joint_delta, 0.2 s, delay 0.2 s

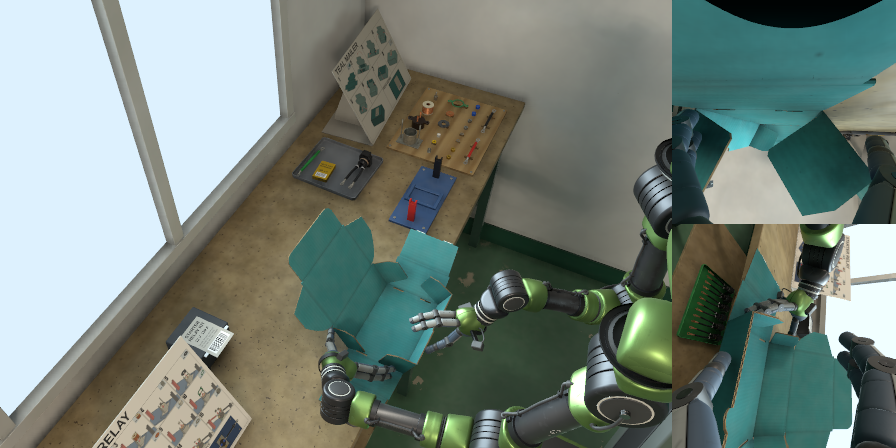R joints -33 -14 127 3 -83 -5, 458 47 920, 73 59 -34, 27 21 94, 119, tips 0 -69 145, 12 67 147, -12 67 147. L joints 10 16 73 66 -67 166, 595 106 829, -13 -84 -52, 98 -17 3, 126, tips 0 94 133, 12 -92 136, -12 -92 135. Torso joints 597. Base. Camera 249 864 2243, 32 -58 -75, -88 -48 0

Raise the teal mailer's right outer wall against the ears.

R510520492505488491499t500500500i500500500m500500500 L490472545503503505500t500509494i500489493m500490493 B500500500
